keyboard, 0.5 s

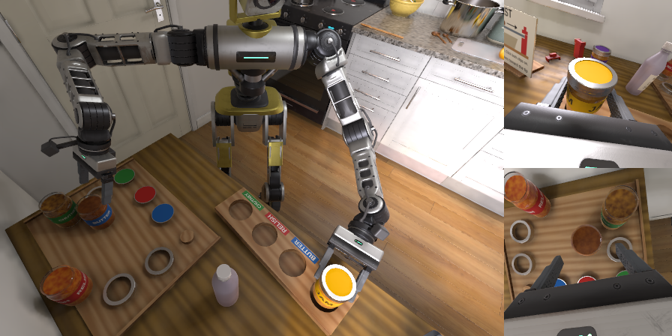R -400 541 376, -26 91 -34, -80 0 60, 98. L 207 571 152, -58 26 -78, -80 0 60, 69. Base. Camera 674, 3 76 65, 100 -4 0

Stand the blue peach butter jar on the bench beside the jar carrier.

R> a9 f34 s12 L> f23 x10
